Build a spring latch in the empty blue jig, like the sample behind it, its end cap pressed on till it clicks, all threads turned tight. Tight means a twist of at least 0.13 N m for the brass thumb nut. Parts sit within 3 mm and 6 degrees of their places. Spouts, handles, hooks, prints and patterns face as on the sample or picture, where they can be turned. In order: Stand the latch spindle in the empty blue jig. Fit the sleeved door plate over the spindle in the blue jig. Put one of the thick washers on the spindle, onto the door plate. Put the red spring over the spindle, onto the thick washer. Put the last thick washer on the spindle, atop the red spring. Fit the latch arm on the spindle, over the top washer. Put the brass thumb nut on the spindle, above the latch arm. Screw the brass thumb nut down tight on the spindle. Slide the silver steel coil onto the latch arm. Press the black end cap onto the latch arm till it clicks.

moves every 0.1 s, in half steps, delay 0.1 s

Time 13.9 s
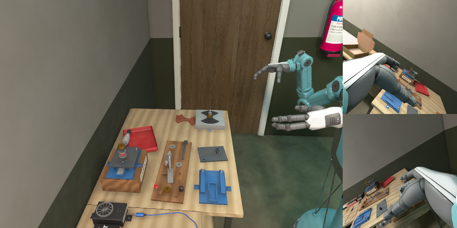C532 R614634543441535427424504564096t515488623i521606624m504606625e689684567 L584604413444535575580499560096t515512623i521394624m504394625e638635338

hold
R500496500 L500496500
R502490501e506488502 L503488500e496498507
R503478500e511476502 L503478500e497494513
R503468500e514466502 L503468500e501486514
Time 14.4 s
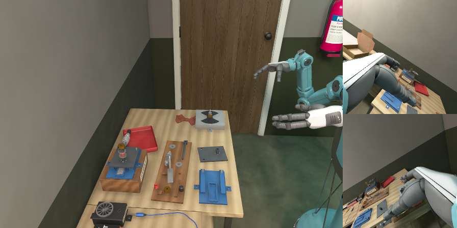C532 R614632543441535427424505564096t515488623i521606624m504606625e689683567 L584602413444534575580499560096t515512623i521394624m504394625e637635338

R503460500e514456502 L503460500e504476514
R500454500e515450505 L502452501e504468514
R500446500e511442509 L502444501e503462518
R502442501e508440512 L501440498500500503500e501460517
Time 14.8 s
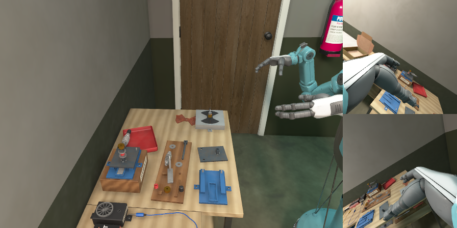C532 R615622543441535427424504564096t515488623i521606624m504606625e692671568 L585591413444534575580500560096t515512623i521394624m504394625e638628342

R500446500500500503500e508446507 L500450500e504464514
R500456500e510456501 L500460500500500500500e508466509
R500460500500500500500e508456499 L500460500e508466509
R500458500e507452501 L500456500e508462509
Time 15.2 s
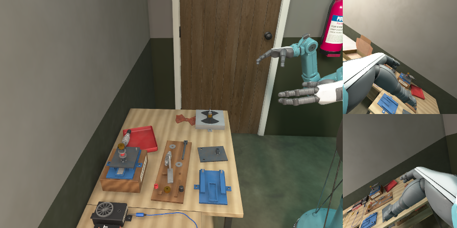C532 R615613543440534427424504564096t515488623i521606624m504606625e694663569 L585582413444534575580500560096t515512623i521394624m504394625e639622344

R500454500e506450502 L500454500e506462511
R500458500e507454501 L500458500e508464509
R500460500e508456499 L498462499e509466508
R500458500e507454501 L498460499e508464509
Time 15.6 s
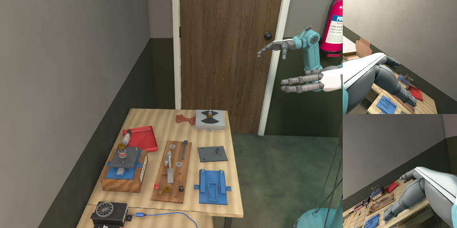C532 R615602543441534427424504564096t515488623i521606624m504606625e695650570 L585572413444534575580500560096t515512623i521394624m504394625e641613347

R500458500e506456500 L500458500e506464508
R500458500e504454501 L499456502e505464510
R500460500e506456500 L499460502e505464510
R500460500e506456500 L500460500e505464510
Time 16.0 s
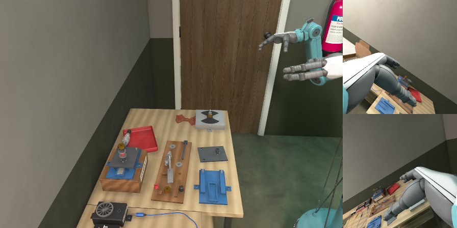C532 R615595543441534427424504564096t515488623i521606624m504606625e696643570 L585564413444534575580500560096t515512623i521394624m504394625e641607348

R498460499e506456500 L500460500e505466510
R497458500e504454501 L500458500e504464511
R499460502e506456500 L497460500e505466510
R500462500e506456500 L497460500e505466510
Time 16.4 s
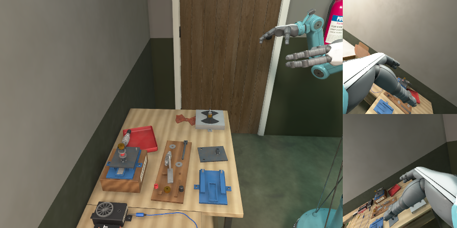C532 R614585543441534427424504564096t515488623i521606624m504606625e698632570 L585555413444534575580500560096t515512623i521394624m504394625e643598350

R500460500e504456501 L500458500e502466513
R500460500e503458500 L500462500e502468513
R500460500e503458500 L497464500e502470513
R498464499e504460498 L497466500e503472515
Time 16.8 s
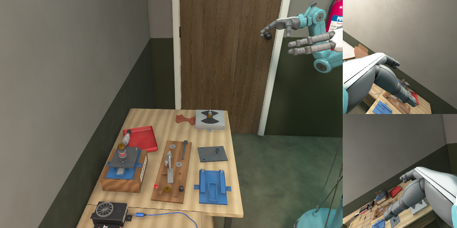C532 R614577543441534427424504564096t515488623i521606624m504606625e699623570 L584547413444534575580500560096t515512623i521394624m504394625e643591353

R497472500e507464495 L500472500e504478514
R499482502e508476494 L500482500e504488514
R500492500e503488497 Le500498516
R500498500500500497500e500496500 L497498500
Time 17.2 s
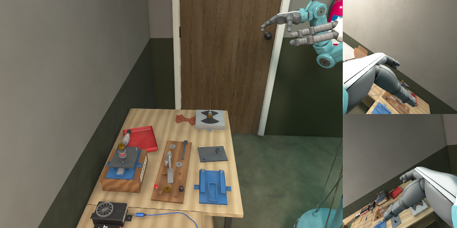C532 R614573543441535427424504564096t515488623i521606624m504606625e700618569 L584542413444534575580500560096t515512623i521394624m504394625e644589355

Re499498502
R500498500500500500500
hold
hold
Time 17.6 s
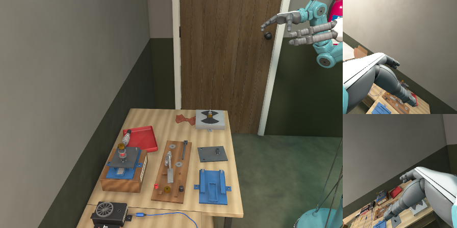C532 R614573543441535427424504564096t515488623i521606624m504606625e700618569 L584543413444534575580500560096t515512623i521394624m504394625e644589356

B501500501
B507500503
B517499506
L496502499500500497500 B527498510
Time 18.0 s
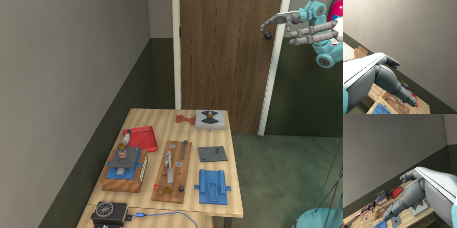C532 R611572542441535427423504564096t515488623i521606624m504606625e696618569 L582542412443534575580500561096t515512623i521394624m504394625e641589355

B536498514
B544497517
B551497520
B557497523
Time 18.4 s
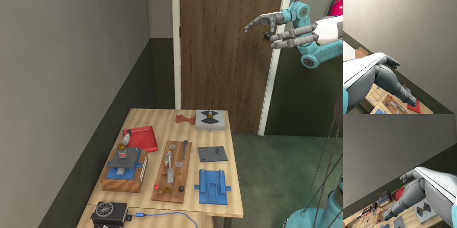C532 R588573538445535424420504560096t515488623i521606624m504606625e671618569 L565542406440535572576499565096t515512623i521394624m504394625e628589353

B563497525
B566497526
L497500500 B568497526
B568497526
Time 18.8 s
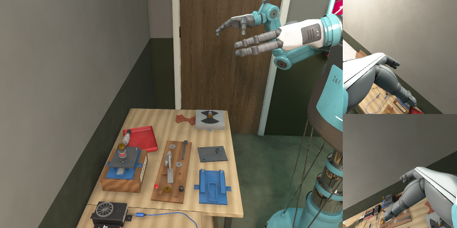C532 R552573529451535420416504553096t515488623i521606624m504606625e634618567 L540543396434535567571499570096t515512623i521394624m504394625e607589348

B567497526
B565497526
B561497524
B556497522
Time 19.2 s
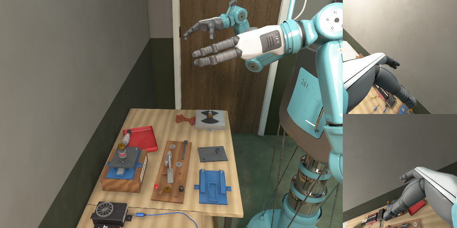C532 R518573518458535416412505547096t515488623i521606624m504606625e596618561 L516543384429535562565499576096t515512623i521394624m504394625e587589341

B550497520
B543498517
B534498513
B525499510
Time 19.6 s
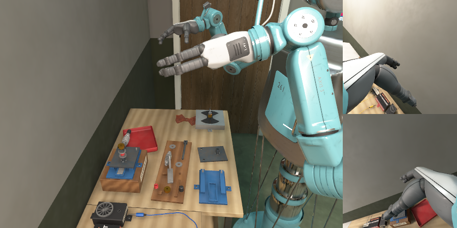C532 R495573508462535414409505542096t515488623i521606624m504606625e571618556 L500543375426535558561499579096t515512623i521394624m504394625e574589336

B515499507
B506499503
hold
hold
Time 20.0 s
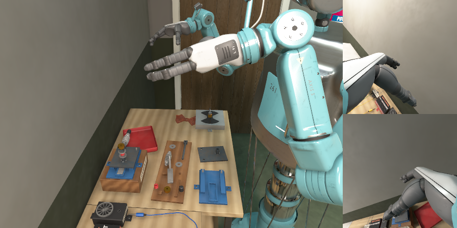C532 R491573506463535414409504541096t515488623i521606624m504606625e566618555 L498542373425535557560499580096t515512623i521394624m504394625e571589334

hold
hold
hold
hold
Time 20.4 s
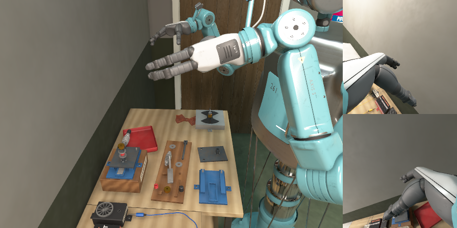C532 R491573506463535414409504541096t515488623i521606624m504606625e566618555 L498542373425535557560499580096t515512623i521394624m504394625e571589334

Ri501500500m501500500
Ri502500500m502500500
hold
hold
hold
Ri501500500
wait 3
Li501500500m501500500
Li502500500
Lm502500500
hold
hold
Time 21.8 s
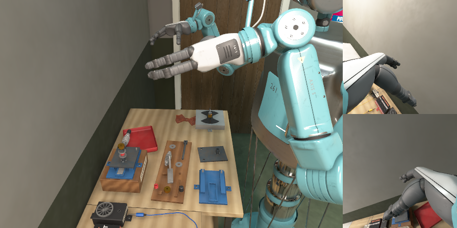C532 R491573506463535414409504541096t515488623i524605624m506606625e566618555 L498542373425535557560499580096t515512623i523394624m506394625e571589335

Li501500500
hold
R498502499t500502501i500494501m500497500 L497502500499502502500
R488514495502496501500t500508501i500489501m500492500 L486514504493508505500
R475530489503492500500t500512501i500486501m500488500 L474526506488516508500
R459548480506486500500t500513501i500488500m500488500 L464538511484524510500
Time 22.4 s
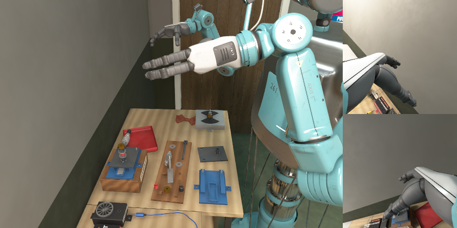C532 R489576505466536413408504538089t515493624i524595626m506599625e566619554 L495545374428535560565505576096t515512623i524395624m506394625e572592334

R448564471507482501500t500510501i500489500m500488500 L458546511481528513500
R442576466509478502500t500505499i500489500m501488500 L458550514480530514500
R443582462509478502500t500502498i500489500m501488500 L461550514480530514500
R447586460509478502500t500507499i500488500m500488500 L466552515480530514500
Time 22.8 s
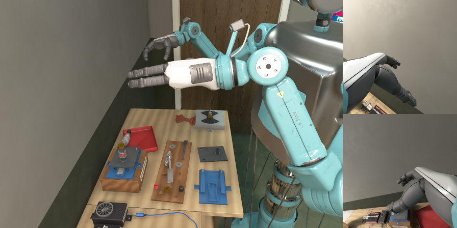C532 R478591498478541411403501524064t515504625i524581626m507584625e564621550 L487555377438538568578521559096t515512623i524395624m506394625e577599334

R456588456509476502500t500510500i500488500m500488500 L468556515480530514500
R465588451510476504500t500511500i500489500m500488500 L474560515480530514500
R476588448510476504500t500511500i500494500m500489500 L478562516478530516500
R490590444509478502500t500511500i500496500m500495500 L487564518478530516500
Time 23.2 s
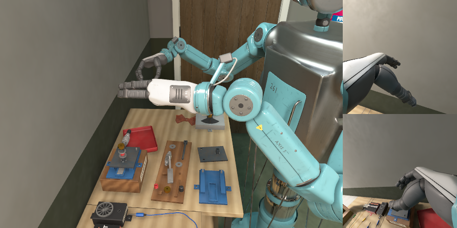C532 R471607490492546411400499509041t515514625i524569626m507572625e561623546 L483566380448543574585535540096t515512623i524395624m506394625e579602334

R502590443509478502500t500511500m500496500 L496570517480528514500
R510588443510476501500t500503499i500497499m500497499 L504576517480528514500
R514586444511476502500t501515496i499491497m499491497 L511582518478530513500
R520586443511474502500t500503500i500501500m499500500 L518584519477530514500
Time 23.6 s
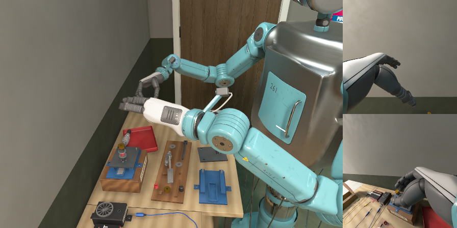C532 R473628476508552415401497489024t515525624i524564625m506564624e559628538 L483583384461550577586549512096t515512623i524395624m506394625e584607333

R526588443511474502500t500510498i499497499m500497499 L524586518477530514500
R532586445511474502500t499495502i500505502m501504502 L528586516480530514500
R535584448510472504500t499497501 L532586515480530514500
R538584451511470502500i501503501m500503501 L535588514477530514500
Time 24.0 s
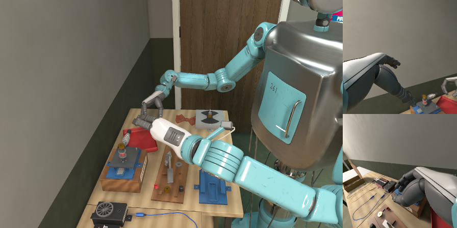C532 R478644466521558421404497473019t515530623i523564625m506564625e559630534 L488599387470557577582557490096t515512623i524395624m506394625e586612335

R542582452511470502500 L538590514477532514500
R542578457511472502500 L543590511477532514500
R540572460511474502500 L546588511478530513500
R531554471509480502500 L547586507478530513500
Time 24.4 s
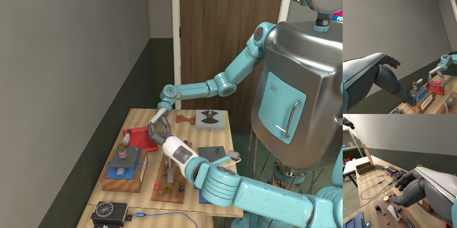C532 R488663456537565434413499451024t515527624i524566625m506566625e558633526 L498620390481567571569561460096t515512623i524395624m506394625e591620340

R521536481504486501500 L549586505478530513500
R509518492503494500500 L550586501478530516500
R503506497 L551586499478530516500
L551584499478530513500
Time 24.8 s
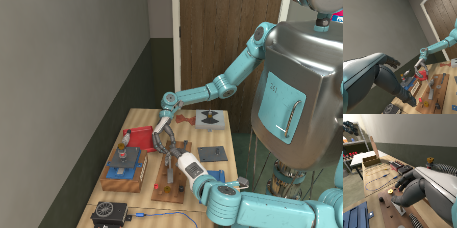C532 R491668454541567438416500446024t515527624i524566625m506566625e558633524 L509639390488576564551560438096t515512623i524395624m506394625e595624341

L549582498478530513500e511502496
L551582496478532513500
L551582494478530513500
L551580494478530513500
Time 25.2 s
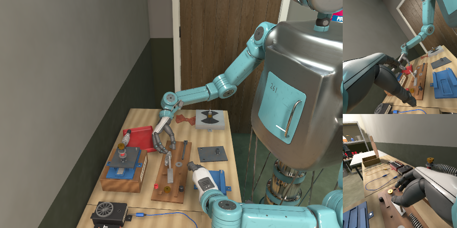C532 R491668454540567438416500446024t515527624i524566625m506566625e558633524 L518654389493583555532554422096t515512623i524395624m506394625e596625341

L549574495480528511500
L539558494484522510500
L527542497489514506500
L513522498495508503500
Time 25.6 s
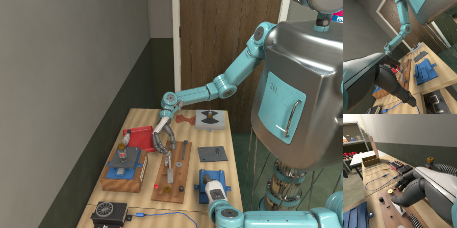C532 R491668454540567438416500446024t515527624i524566625m506566625e558633524 L528669388494589545513545412096t515512623i524395624m506394625e599626342

hold
L500500500
hold
hold
R500514500
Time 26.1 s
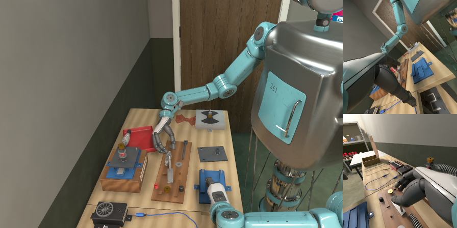C532 R491668454540567438416500446024t515527624i524566625m506566625e558633524 L529670388495590544511544411096t515512623i524395624m506394625e599627342

R499530502
R497540500
R496542502
R499542502
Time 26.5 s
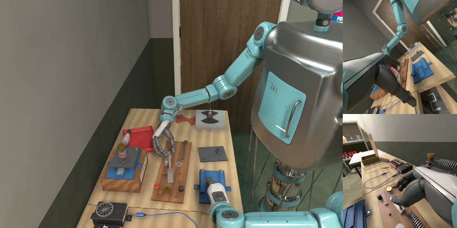C532 R491675454540567437416500446024t515527624i524566625m506566625e557634522 L528670388495590544512544411096t515512623i524395624m506394625e599627342

R500542500
R500540500
R500538500
R499532502
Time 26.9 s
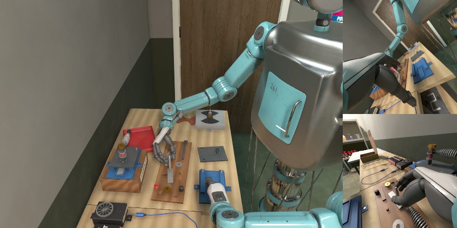C532 R491684454541567437416500446024t515527624i524566625m506566625e557635518 L528670388495590544512544411096t515512623i524395624m506394625e599627342

R500522500
R500512500
hold
hold
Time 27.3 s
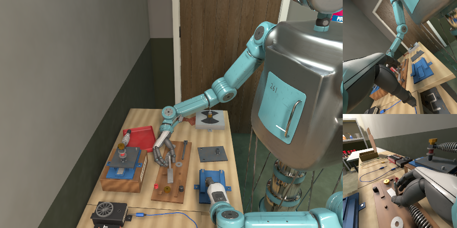C532 R491687454540567437416500446024t515527624i524566625m506566625e556635517 L528670388495590544512544411096t515512623i524395624m506394625e599627342

hold
R498504499
R500506497
hold
hold
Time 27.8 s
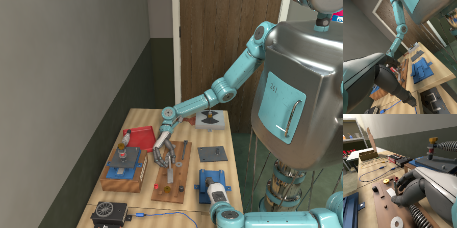C532 R491687454540567438416500446024t515527624i524566625m506566625e556634516 L528670388495590544512544411096t515512623i524395624m506394625e599627342

hold
Rt500505500i500495500m500495500
hold
Rt500505500i500494500m500495500
Rt500505500i500494500m500495500
Rt500504500i500494500m500495500
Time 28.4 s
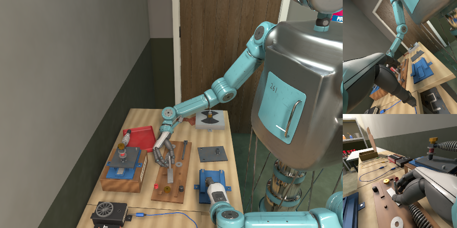C532 R491687454540567438416500446013t515532624i524560626m506560625e556635516 L528670388495590544512544411096t515512623i524395624m506394625e599627342

Rt500504500i500494500m500495500
Rt500505500i500494500m500495500
Rt500499500i500494500m500495500
Rt500503499i499498499m500498499
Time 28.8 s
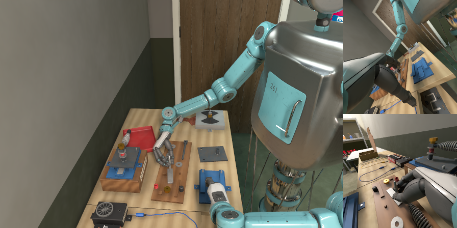C532 R491687454540567438416500446005t515535625i525554626m506556626e556635516 L528670388495590544512544411096t515512623i524395624m506394625e599627342

Rt501511496i498496497m500496497
Rt502519493i497493496m499494496
Rt502520493i498493496m499493496
R500496500i498493496m499492496
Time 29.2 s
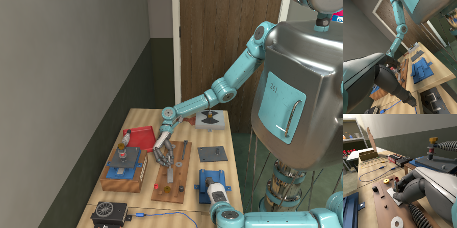C532 R491688454540567438416500446001t515537624i523552625m506555625e556635516 L528670388495590544512544411096t515512623i524395624m506394625e599627342

R500492500t501512496i499495498m500494497
R500484500
R500476500
R500470500t500512496i499493498
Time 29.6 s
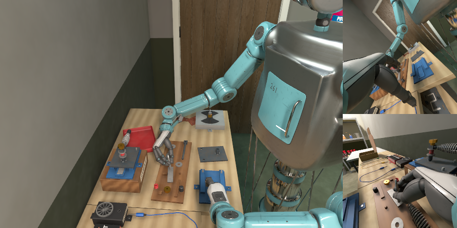C532 R491685454540567438416500446002t516537624i524553625m506555625e557635517 L528670388495590544512544411096t515512623i524395624m506394625e599627342

R500468500t500514495i498492497m500493497
R500474500t500512496i498493498m500494498
Rt500514495i498493497m499493497
Rt500516494m499492496
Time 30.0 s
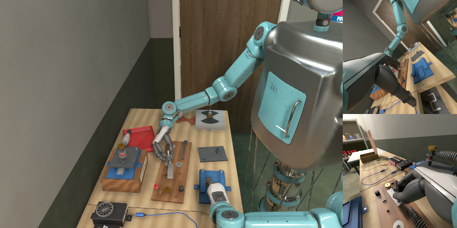C532 R491680454540567438416500446002t516537624i523553626m506555625e557634520 L528670388495590544512544411096t515512623i524395624m506394625e599627342

Rt500517494i498491496
Ri498492497
R498494499
R497480500
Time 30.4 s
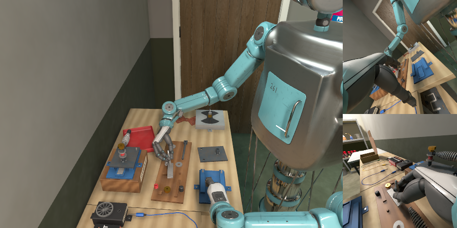C532 R491680454540567438416500446001t515537624i523553625m506555625e557634519 L528670388495590544512544411096t515512623i524395624m506394625e599627342

R503464500
R525460490498502499500
R551468475495504496500
R575482462495504493500
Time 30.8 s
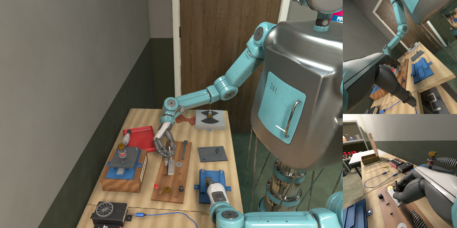C532 R495673451540566436415501447001t515537624i523552625m506555625e562636523 L528670388495590544512544411096t515512623i524395624m506394625e599627342

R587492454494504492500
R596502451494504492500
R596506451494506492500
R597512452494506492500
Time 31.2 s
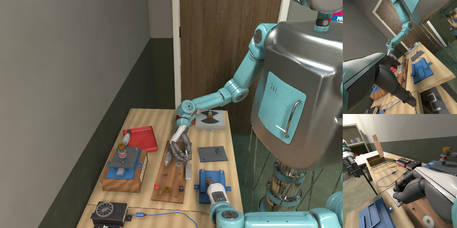C532 R515673441541562433413503450001t515537624i523552625m506555625e576640525 L528670388495590544512544411096t515512623i524395624m506394625e599627342

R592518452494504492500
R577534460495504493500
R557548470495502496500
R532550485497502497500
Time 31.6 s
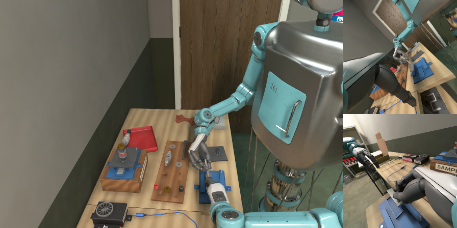C532 R531679433542557429412505453000t515540623i523550625m506554624e589643522 L528670388495590544512544411096t515512623i524395624m506394625e599627342

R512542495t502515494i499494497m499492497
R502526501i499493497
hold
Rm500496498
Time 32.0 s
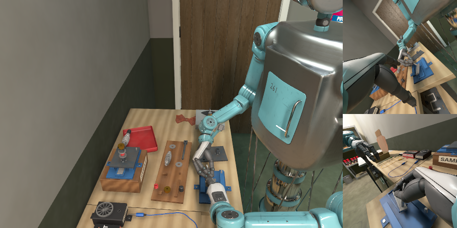C532 R532685432542556429412506453000t515544622i524550624m505550623e590643520 L528670388495590544512544411096t515512623i524395624m506394625e599627342

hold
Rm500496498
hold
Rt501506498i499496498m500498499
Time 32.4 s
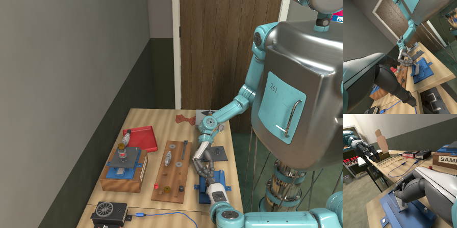C532 R532685432542557429412506453000t515544622i524550624m505550623e590643520 L528670388495590544512544411096t515512623i524395624m506394625e599627342

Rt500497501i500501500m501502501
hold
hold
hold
